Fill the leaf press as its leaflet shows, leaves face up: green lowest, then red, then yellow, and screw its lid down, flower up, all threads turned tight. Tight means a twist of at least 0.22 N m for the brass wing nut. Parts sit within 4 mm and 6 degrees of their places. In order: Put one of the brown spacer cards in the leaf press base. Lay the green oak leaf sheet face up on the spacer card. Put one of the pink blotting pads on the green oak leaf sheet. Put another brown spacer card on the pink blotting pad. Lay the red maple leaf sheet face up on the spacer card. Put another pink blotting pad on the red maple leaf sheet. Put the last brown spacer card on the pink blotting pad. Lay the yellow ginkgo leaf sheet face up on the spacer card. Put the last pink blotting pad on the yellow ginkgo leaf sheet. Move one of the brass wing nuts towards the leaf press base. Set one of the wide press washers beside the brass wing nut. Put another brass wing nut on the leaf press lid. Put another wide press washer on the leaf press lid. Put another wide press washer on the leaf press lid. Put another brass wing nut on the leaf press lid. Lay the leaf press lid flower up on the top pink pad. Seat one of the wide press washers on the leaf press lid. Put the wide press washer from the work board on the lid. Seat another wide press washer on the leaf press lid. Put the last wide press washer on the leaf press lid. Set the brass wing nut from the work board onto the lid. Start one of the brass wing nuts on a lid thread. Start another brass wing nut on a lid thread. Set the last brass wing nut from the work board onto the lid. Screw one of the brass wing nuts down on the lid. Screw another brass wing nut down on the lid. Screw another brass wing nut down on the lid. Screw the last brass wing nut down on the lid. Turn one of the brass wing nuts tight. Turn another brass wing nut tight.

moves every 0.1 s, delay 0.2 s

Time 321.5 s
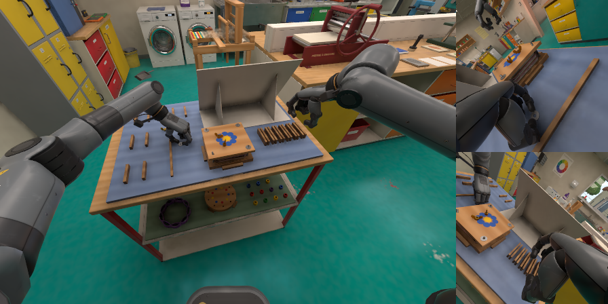C547 R557586360500600500461500592017t517523608i526570609m506543575r487540567e620556267 L448630382499600500400499507004t517470608i525442610m506456575r487459567e411567302 E500547

L499499500t501491496m500500497r500500497
L500496500t501490496i499510495m500500497r500500497
L501491500t502490496m500500497r500500497
L502484500m500500497r500500497
L502480499500499500500m500500497r500500497
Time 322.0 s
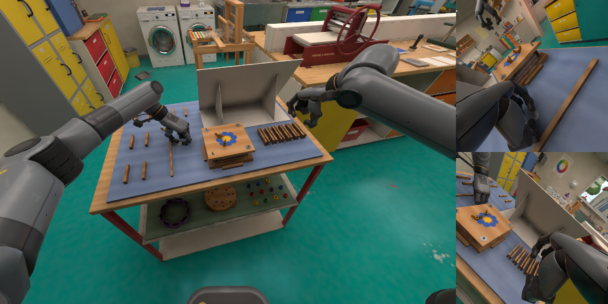C547 R557586360500600500461500592017t517523608i526570609m506543575r487540567e620556267 L448629381499600500400499507004t516470608i525442609m506456571r487459563e411566302 E500547

L504481496499493501500
L508485493498487502500m500500497r500499497
L511488490498484502500
L512489490498482501500m500500497e480491488
L512490490498482502500m500499498r500499499e482488488
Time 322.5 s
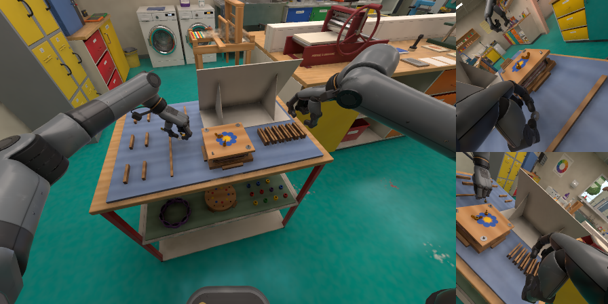C547 R557586360500600500461500592017t517523608i526570609m506543575r487540567e620556267 L450620380498600499400498497004t516471608i525443610m506456567r487459559e405563299 E500547

L512490490498482502500e485487490
L512490490498482502500e487490490
L512490490498482502500e489490491
L512491490498482502500
L512491490497482502500
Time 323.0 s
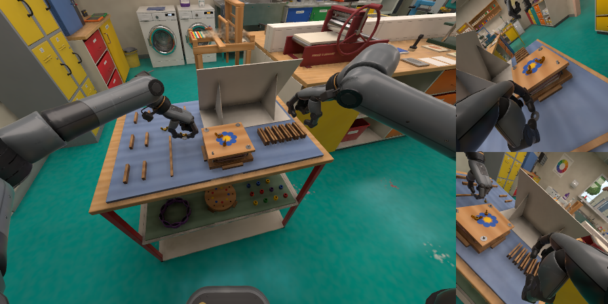C547 R557585360500600500461500592017t517523608i526570609m506543575r487540567e620556267 L456615375495600494407493464005t516471608i525443610m506455564r486458557e396557293 E500547

L512492490497481502500
L512493490498481502500
L512493490498482502500
L512493490498482502500
L513495489498482502500
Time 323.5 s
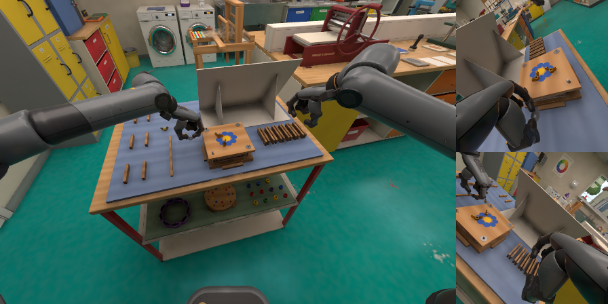C547 R557585360500600500461500592017t517523608i526570609m506543575r487540567e620556267 L463610369494599487425487435005t516471608i525443610m506455564r486458557e393552291 E500547

L513496489498482502500
L513497489498481502500
L513498489497481502500e505495505
L514498489497482503500
L514498489498482503500
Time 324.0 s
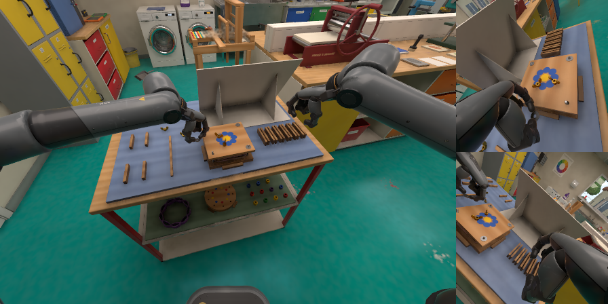C547 R557585360500600500461500592017t517523608i526570609m506543575r487540567e620556267 L470607363495598482452482414005t516471608i525443610m506455564r486458557e393550291 E500547

L514499488498482502500
L513498489498482502500
L513498489498482502500
L511499490498484502500
L507500494498490502500
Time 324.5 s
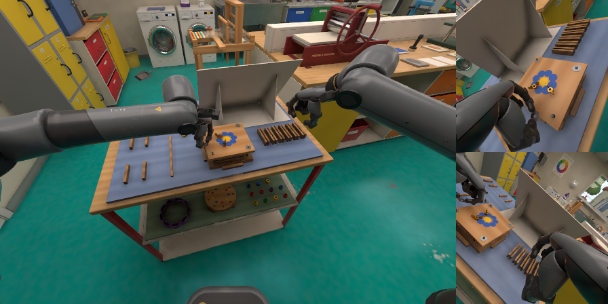C547 R557586360500600500461501592017t517523608i526570609m506543575r487540567e620556267 L477607357498597476484476404005t516471608i525443610m506455564r486458557e398549295 E500547

L503500497499496501500
hold
L500499500500500500500
L500499500
hold
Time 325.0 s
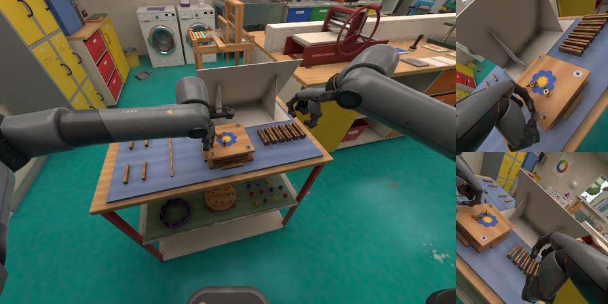C547 R557586360500600500461500592017t517523608i526570609m506543575r487540567e620556267 L481607354500597474501474403005t516471608i525443610m506455564r486458557e401550298 E500547

L500501500
L501505500
L502508500
L503510500500499500500
L503510500
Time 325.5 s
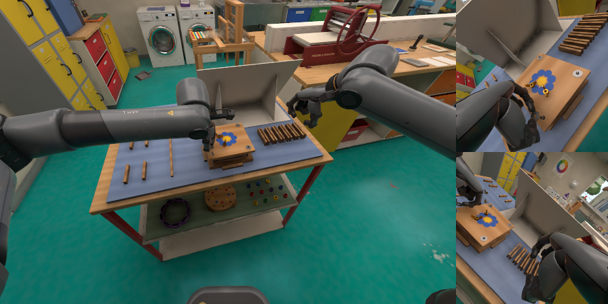C547 R557586360500600500461500592017t517523608i526570609m506543575r487540567e620556267 L481608354500597474501474404005t516471608i525443610m506455564r486458557e401550298 E500547

L501508500
L500505500
L500504500
L500503500e500499500
L500502498e499496500
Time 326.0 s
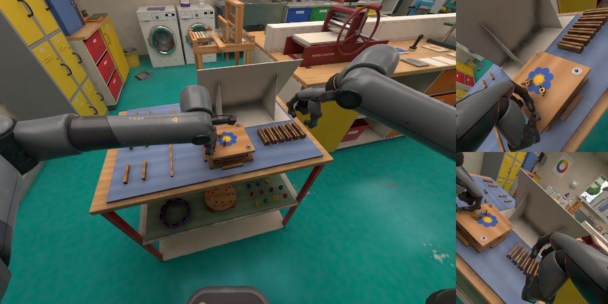C547 R557586360500600500461500592017t517523608i526570609m506543575r487540567e620556267 L482612354500597474502474404005t516471608i525443610m506455564r486458557e402552299 E500547

L500501497e499497500
L500501497t502490496i499510495e499500499
L500501497
Lt502493498i499506497m500500499
L501501499t502494498
